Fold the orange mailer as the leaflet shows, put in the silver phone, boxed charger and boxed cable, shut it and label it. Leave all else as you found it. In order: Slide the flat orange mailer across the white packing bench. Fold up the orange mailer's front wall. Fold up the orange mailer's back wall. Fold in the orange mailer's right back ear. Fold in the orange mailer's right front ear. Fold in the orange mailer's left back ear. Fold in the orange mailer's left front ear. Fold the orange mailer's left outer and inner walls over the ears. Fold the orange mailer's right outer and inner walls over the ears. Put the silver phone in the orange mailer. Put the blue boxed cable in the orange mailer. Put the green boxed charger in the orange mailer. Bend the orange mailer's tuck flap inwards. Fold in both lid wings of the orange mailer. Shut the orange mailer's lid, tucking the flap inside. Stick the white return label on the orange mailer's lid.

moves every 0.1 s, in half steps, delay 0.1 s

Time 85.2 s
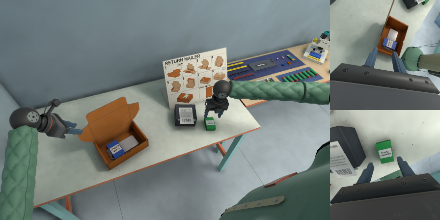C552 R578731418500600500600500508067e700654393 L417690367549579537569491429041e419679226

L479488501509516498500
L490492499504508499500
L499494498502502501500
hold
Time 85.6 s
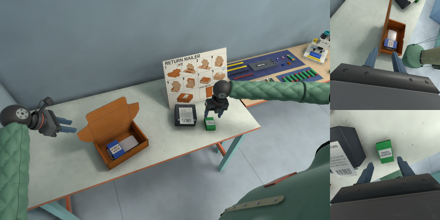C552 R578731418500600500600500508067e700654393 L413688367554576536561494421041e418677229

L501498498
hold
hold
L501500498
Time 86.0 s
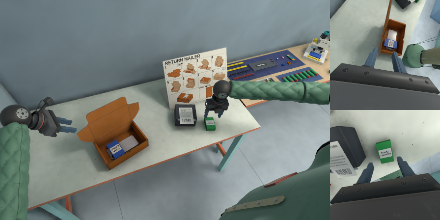C552 R578731418500600500600500508067e700654393 L413688367553577536561495421041e418677229

L501500498
hold
hold
R502528499500500500497
R504560501501500498496
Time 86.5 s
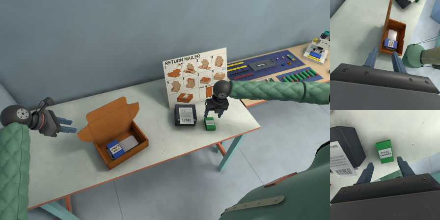C552 R578731418500600500600500508067e700655392 L413689368553577536561495421041e418678230

R504576501
R500570500502500501500
R501556498
R502538499
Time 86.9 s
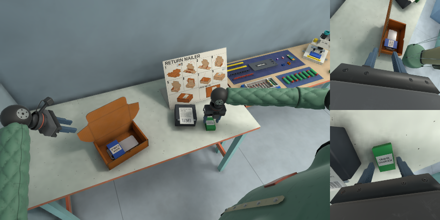C552 R578745418501600500600499508063e698660390 L413689368553577536561494421041e418678230

R501518498
hold
hold
R501496498500500500497
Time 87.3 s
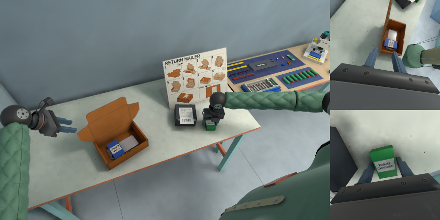C552 R578751419500600500600500508063e697662389 L413689368553577536561495421041e418678230

R501496498500500500496
hold
R502498499500500500497
hold
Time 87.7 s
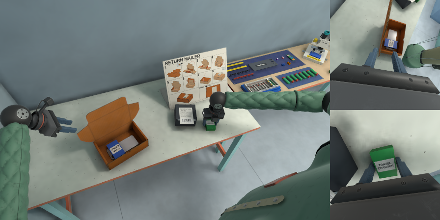C552 R578751419500600500600500508056e697662389 L413689368553577536561494421041e418678230

R501498498500500500497
hold
R501496498500500500497
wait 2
R501498498502500501496
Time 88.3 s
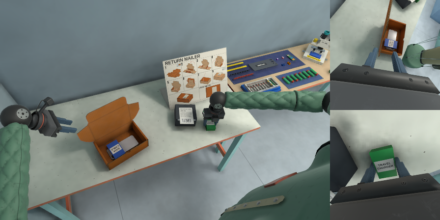C552 R579751418500600500600500508052e697662389 L413689368553577536561494421041e418678230

R501498498502500501509
R501496498
hold
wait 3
R501476498
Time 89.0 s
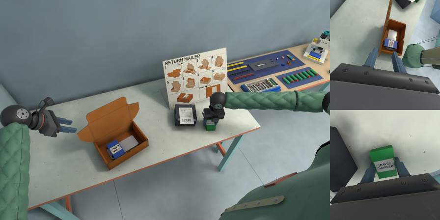C552 R579751418500600501600500508052e697662389 L413689368553577536561494421041e418678230

R499452498500498500500e496484514
R492426492500494500500e497476520
R481406485500490500500
R465402476500488500500
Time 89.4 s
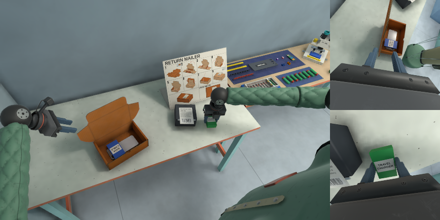C552 R577737417500600501599500512052e698657392 L413689368553577536561494421041e418678230

R446412469498486499500
R424436465498486499500
R410458465500488500500
R402476463500488500500
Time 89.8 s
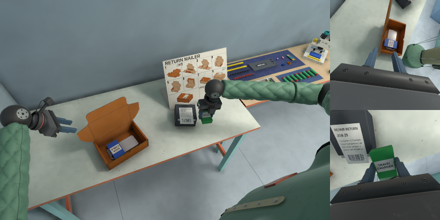C552 R561723410500600500598500521052e687661397 L413689368553577536561494421041e418678230

R400486465500486500500e394546525
R399494467500486500500
R399496469500486500500
R399502469500486500500
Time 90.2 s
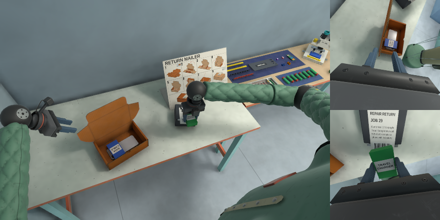C552 R542722404501600500595499530052e671668401 L413689368553577536561494421041e418678230

R396502470501486502500
R400504471501486502500
R398504472500488500500e386522507
R398506472500488500500
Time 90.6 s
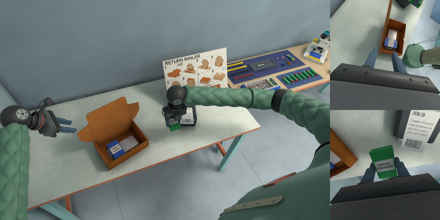C552 R517723397501600500591499541052e642677403 L413689367553577536561494421041e418678229

R398504472501486502500
R400506471501486502500
R402506472500486500500
R398506472500486500500
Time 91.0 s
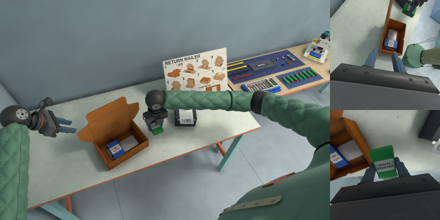C552 R494725391501600500587499550052e619680401 L413689367553576536561494421041e418678229

R397506474499486502500e387498488
R400506473499488502500e390494485
R403504474501488502500e394492480
R425504480501490502500e414494481
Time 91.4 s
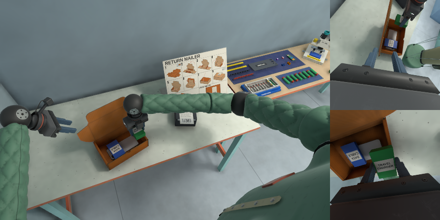C552 R471727386500600500581500558052e597680398 L413689367553576536561494421041e418678229

R450500485500492500500
R477500492500496500500
hold
hold
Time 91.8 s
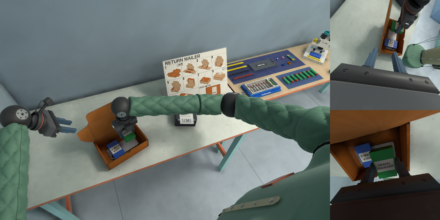C552 R464728384501600500579499561052e590679397 L413689367553576536561494421041e418678229

R502496499
hold
hold
R504496501
